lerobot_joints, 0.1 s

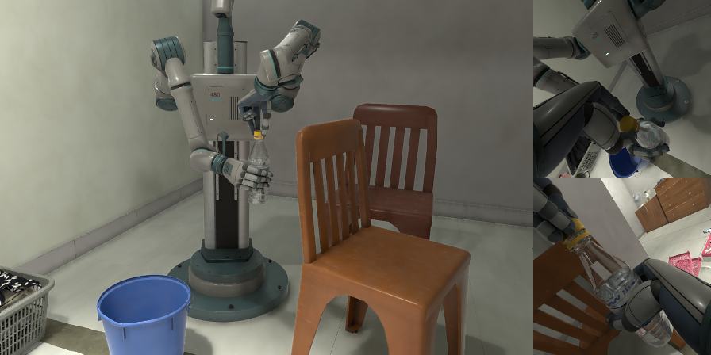R joints 126 -5 21 117 -57 73 54, 480 123 640, -3 97 -25, 100 4 2, 38, tips 15 11 123, 21 67 122, 4 62 122, -13 67 119, -28 73 108. L joints 141 12 28 79 142 118 11, 466 94 772, -3 1 -100, 88 47 -2, 24, tips 17 -18 122, 22 -57 122, 7 -56 122, -8 -29 64, -17 -31 57. Torso joints 490. Camera 1704 4 960, -96 9 -26, 9 100 2
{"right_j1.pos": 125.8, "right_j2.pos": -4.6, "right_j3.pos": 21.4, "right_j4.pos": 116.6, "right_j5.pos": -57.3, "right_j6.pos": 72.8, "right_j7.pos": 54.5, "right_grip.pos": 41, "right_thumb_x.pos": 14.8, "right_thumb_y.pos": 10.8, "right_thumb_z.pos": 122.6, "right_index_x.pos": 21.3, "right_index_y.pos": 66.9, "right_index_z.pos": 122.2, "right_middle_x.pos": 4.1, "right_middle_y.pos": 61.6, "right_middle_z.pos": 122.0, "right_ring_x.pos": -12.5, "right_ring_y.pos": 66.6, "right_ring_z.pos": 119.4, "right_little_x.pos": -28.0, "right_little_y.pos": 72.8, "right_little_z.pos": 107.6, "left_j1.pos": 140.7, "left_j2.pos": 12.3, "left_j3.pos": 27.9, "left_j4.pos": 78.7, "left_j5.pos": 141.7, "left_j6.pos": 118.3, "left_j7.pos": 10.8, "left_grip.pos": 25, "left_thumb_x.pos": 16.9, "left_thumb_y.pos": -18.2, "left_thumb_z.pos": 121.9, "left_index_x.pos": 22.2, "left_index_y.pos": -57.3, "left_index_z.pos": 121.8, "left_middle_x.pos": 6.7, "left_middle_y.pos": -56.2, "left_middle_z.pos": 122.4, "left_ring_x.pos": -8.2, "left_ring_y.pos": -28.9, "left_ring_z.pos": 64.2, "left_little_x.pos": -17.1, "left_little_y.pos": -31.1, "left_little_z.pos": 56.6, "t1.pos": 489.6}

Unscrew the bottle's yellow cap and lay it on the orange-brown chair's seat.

{"right_j1.pos": 125.9, "right_j2.pos": -4.6, "right_j3.pos": 21.4, "right_j4.pos": 116.6, "right_j5.pos": -57.3, "right_j6.pos": 72.0, "right_j7.pos": 55.3, "right_grip.pos": 25, "right_thumb_x.pos": 15.2, "right_thumb_y.pos": 15.1, "right_thumb_z.pos": 122.2, "right_index_x.pos": 20.9, "right_index_y.pos": 62.5, "right_index_z.pos": 121.7, "right_middle_x.pos": 4.1, "right_middle_y.pos": 58.1, "right_middle_z.pos": 120.6, "right_ring_x.pos": -12.4, "right_ring_y.pos": 62.6, "right_ring_z.pos": 118.5, "right_little_x.pos": -28.0, "right_little_y.pos": 69.7, "right_little_z.pos": 107.6, "left_j1.pos": 144.8, "left_j2.pos": 22.8, "left_j3.pos": 29.8, "left_j4.pos": 88.1, "left_j5.pos": 152.4, "left_j6.pos": 96.3, "left_j7.pos": 45.1, "left_grip.pos": 9, "left_thumb_x.pos": 17.9, "left_thumb_y.pos": -47.0, "left_thumb_z.pos": 112.8, "left_index_x.pos": 20.9, "left_index_y.pos": -48.4, "left_index_z.pos": 118.8, "left_middle_x.pos": 5.2, "left_middle_y.pos": -42.5, "left_middle_z.pos": 115.1, "left_ring_x.pos": -8.7, "left_ring_y.pos": -29.3, "left_ring_z.pos": 62.8, "left_little_x.pos": -16.3, "left_little_y.pos": -31.1, "left_little_z.pos": 57.5, "t1.pos": 489.6}
